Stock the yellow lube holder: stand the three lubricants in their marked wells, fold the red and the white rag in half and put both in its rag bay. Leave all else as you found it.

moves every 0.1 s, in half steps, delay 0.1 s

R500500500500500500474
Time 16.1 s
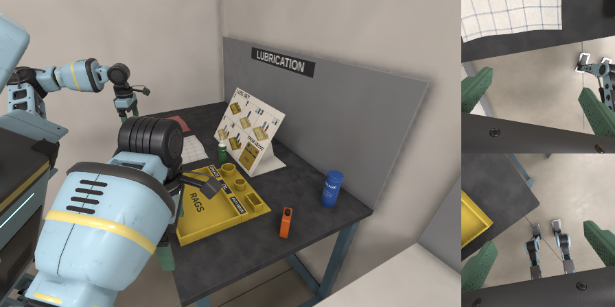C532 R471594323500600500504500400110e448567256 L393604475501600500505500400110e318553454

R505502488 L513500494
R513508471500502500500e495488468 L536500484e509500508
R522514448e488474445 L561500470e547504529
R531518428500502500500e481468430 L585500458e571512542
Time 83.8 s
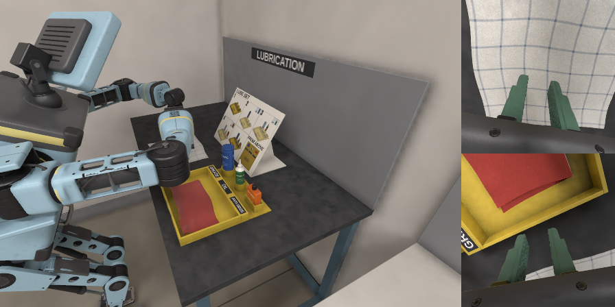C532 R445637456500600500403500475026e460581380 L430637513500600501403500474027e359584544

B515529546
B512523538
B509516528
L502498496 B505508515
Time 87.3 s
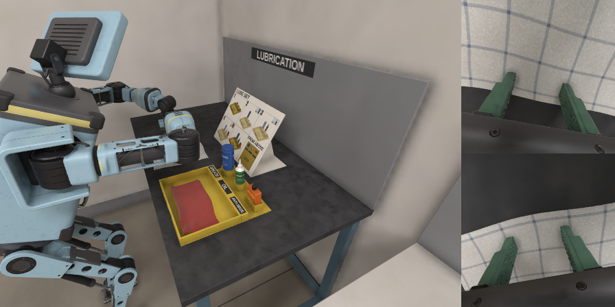C532 R437655482500600500407500463056e461591410 L417654531500600500407501462056e345592556

R500512500500500500490 L500508500498500501490
R500510500502500499490 L500508500498500501490
R500510500502500499490 L498506501500500500490
R503510500500500500490 L497508500500500500490
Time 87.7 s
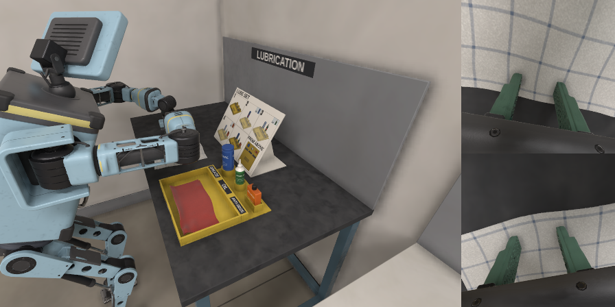C532 R436655482500600500407500463039e461591410 L417654531501600500407501462038e344592556

R504510502500500500490 L500508500498500501490
R503510500500500500490 L501508502498500501490
R503510500500500500490 L501508502500500500490
R503510500500500500490 L498506501501500502490
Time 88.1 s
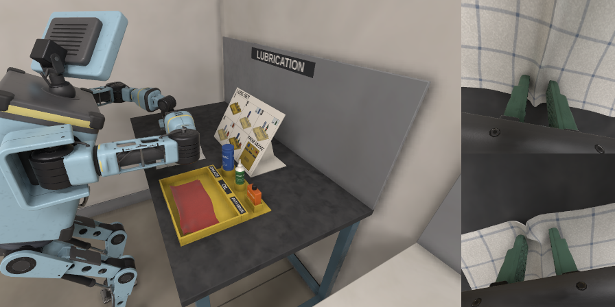C532 R436655482500600500407500463021e461591410 L417654531501600500407501462019e344592556

R502510499500500500490 L498508501500500503491
R502510499500500500490 L500508500498500501493
R500510500500500500494 L500508500500500500495
R500512500500500500494
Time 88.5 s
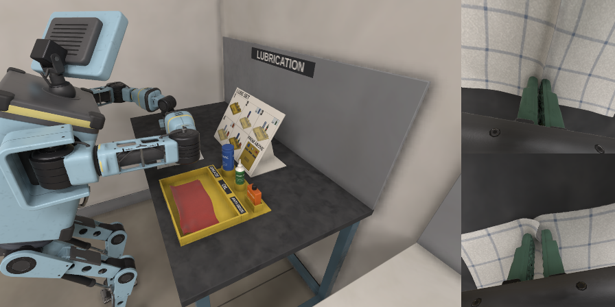C532 R436655482500600500407500463006e461591410 L417654531500600500407500462003e345592556

R500510497
hold
hold
hold
R500512497 L498506501
hold
hold
R500510497 L497508500
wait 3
R500512497
hold
R500510497
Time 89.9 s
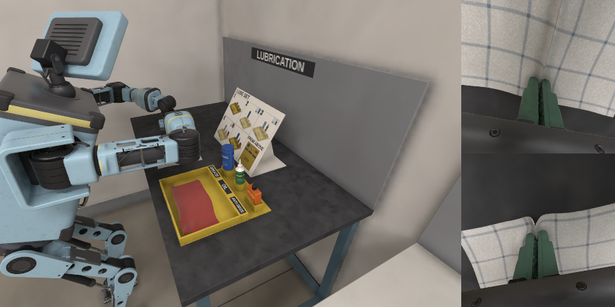C532 R436655482500600501407500462003e461591410 L417654531501600500407501462003e344592556

hold
hold
hold
R500512497
hold
R500510497
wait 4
R500512497
hold
R500510497
hold
hold
hold
R500512497
hold
R500510497
hold
hold
hold
R500512497
hold
hold
R500490497 L500486500
R499470498497500500500 L499466498
R500456500 L502454499498500501500
R500458500 L500458500
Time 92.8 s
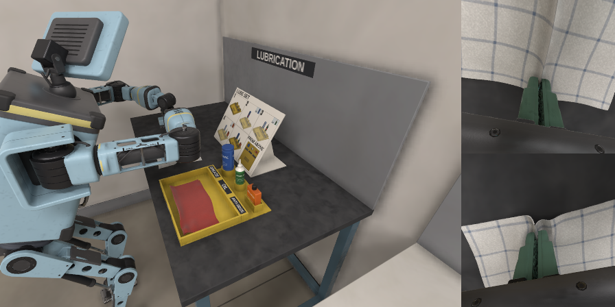C532 R436650482500600500407500462002e461588410 L417648530500600500407500462003e344590556

R500476500 L500476500
hold
hold
hold
hold
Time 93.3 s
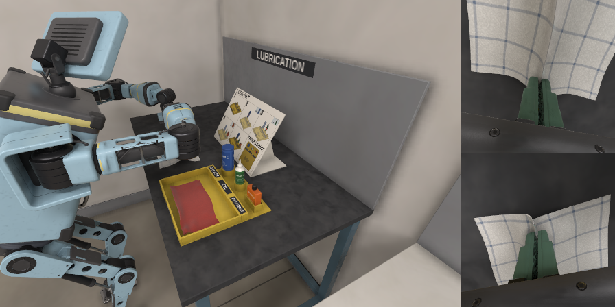C532 R436646482500600500407500462002e462586410 L417645530500600500407500462003e345589557

R512486495 L508486494
R522470489500496500500 L517470486500496500500
R534452482500494500500 L526452478500494500500
R542440476500492500500 L530440473501492502500
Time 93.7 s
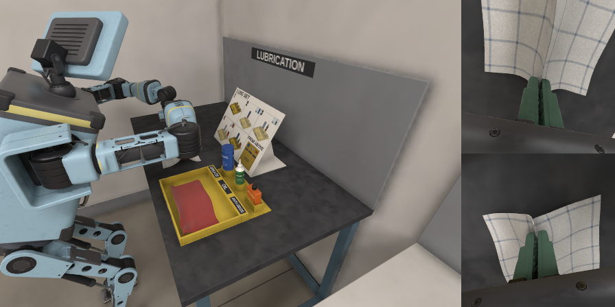C532 R441640480500600500408500460002e463583407 L420638528500600499408499460003e348587555

R549430475500492500500 L534430469500492500500e543462483
R550428472497492500500 L537428467500492500500e543456480
R549426475499490498500 L537428467500490500500
R549428475500490500500 L537428467500490500500
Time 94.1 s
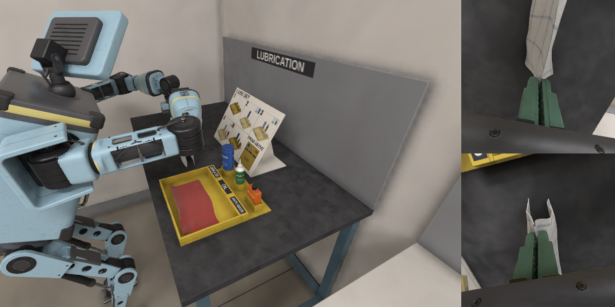C532 R452624474500600499411500454002e466575399 L428622520500600500411499454003e358578551

R548432476500492500500 L534432469500492500500
R543438477500494500500 L531438472500494500500
R533452483500494500500 L523454478500494500500
R521468491 L516468484
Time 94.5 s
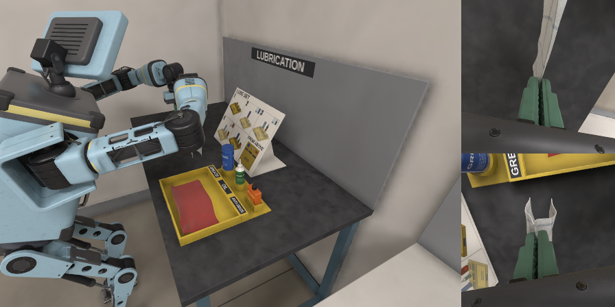C532 R461611470500600500414500449002e467569394 L435609514500600499414499449003e366572545

R512484495499498498500 L508484494502498499500
hold
hold
hold
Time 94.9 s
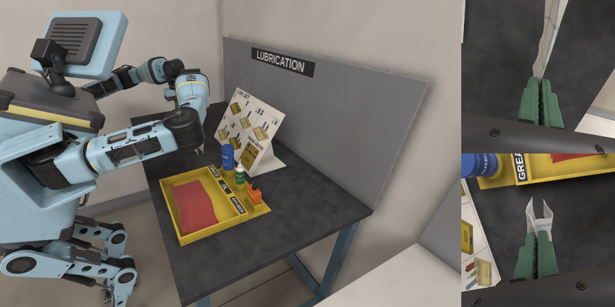C532 R462609469500600500414500448002e467568394 L436607513500600500414500448003e367570544

hold
hold
hold
hold
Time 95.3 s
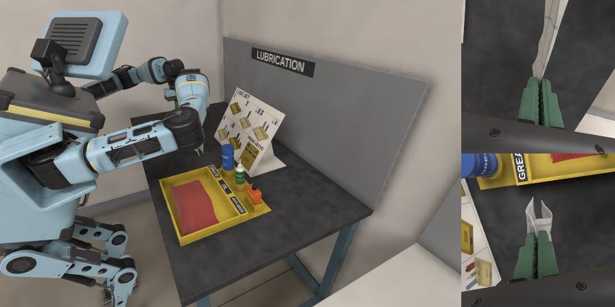C532 R462609469501600500414500448002e467568394 L436607513500600500414500448003e367571544

B498497495
B494490483
B488482468
B484476456
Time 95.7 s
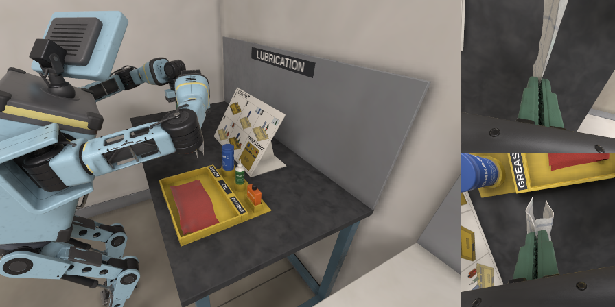C532 R465609459501600499412500453002e465568383 L440608504500600500412500453003e374571538

B481472449
B480471448
B482474452
B486479461
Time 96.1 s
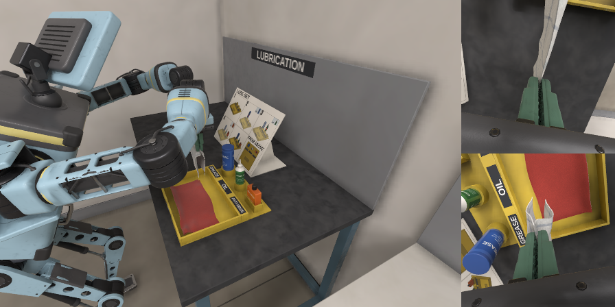C532 R469609423500600500406500467002e458568349 L452607471500600500406500467003e391571516

B491486473
B496494488
hold
hold
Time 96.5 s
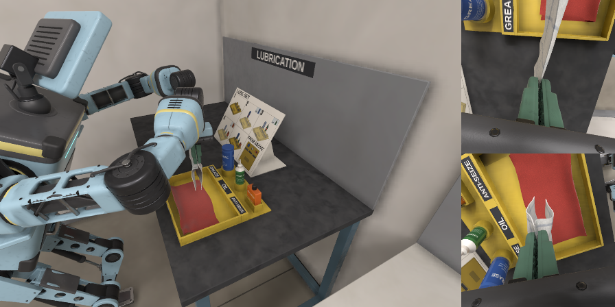C532 R469609412500600500404500472002e455568338 L455607461500600500404500472003e396570509

hold
hold
hold
hold
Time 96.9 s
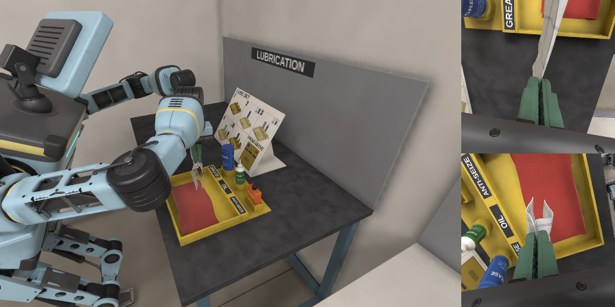C532 R469609412500600499404500471002e455568339 L455607462500600500404500472003e396571509

hold
hold
hold
hold
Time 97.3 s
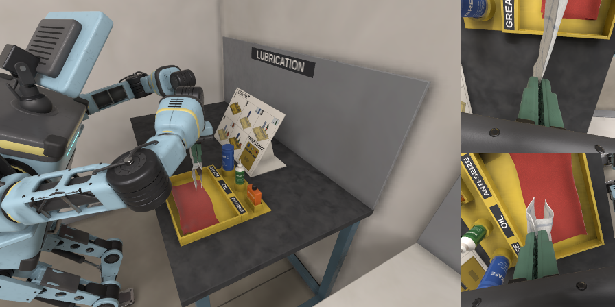C532 R469609413500600499404500472002e455568339 L455607462500600500404500472003e396571509

hold
hold
hold
hold
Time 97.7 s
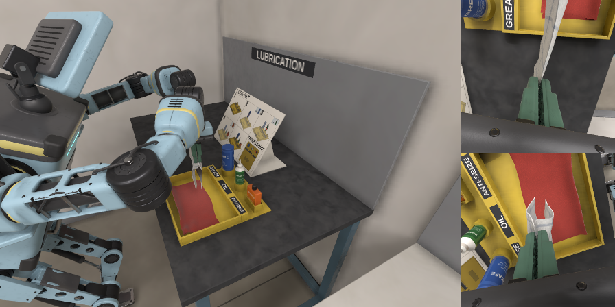C532 R469609413500600499404500472002e455568338 L455607462500600500404500472003e396571509

R514502489500496500500 L510502487500496500500
R531506475500494500500 L520506471500494500500
R550510456500490500500 L532510451500490500500
R562512446500486500500 L540512439500486500500
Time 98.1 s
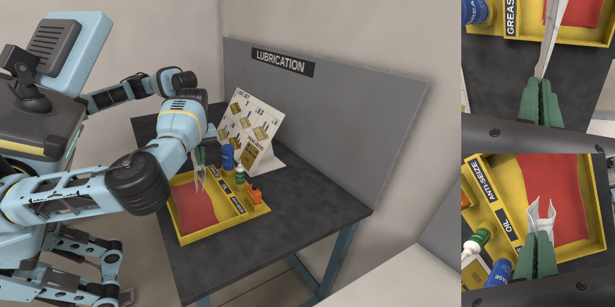C532 R475610407500600500406500467002e455569335 L459608456500600500406500467003e400571503

R566514445500486500500 L542514434500486500500
R563512448500488500500 L540512439500488500500
R549508459500490500500 L532508453502490499500
R532506473500492500500 L520506471502492499500e513496469
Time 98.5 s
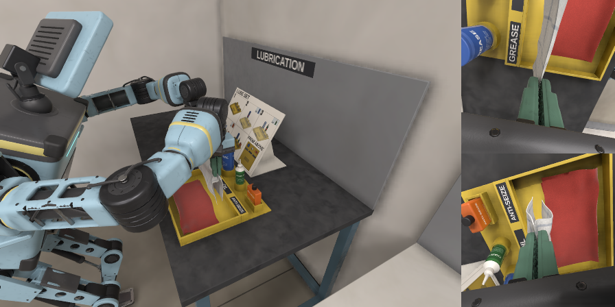C532 R488613396500600500409500458002e455572328 L467611443500600500409500458003e408572490

R515504487 L509502485e504496486
L502500496e499498498
L500500500e498500501
Le498496501
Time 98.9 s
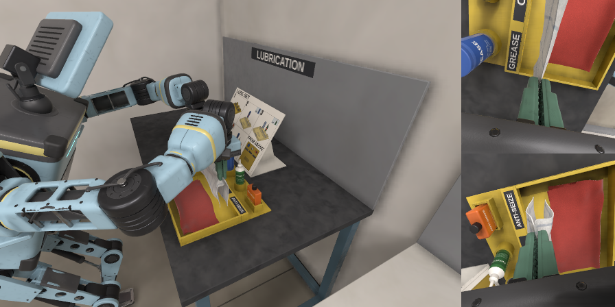C532 R490613395500600500410500457002e455572328 L468611441500600500410500457003e409571488

hold
hold
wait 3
L500500503
hold
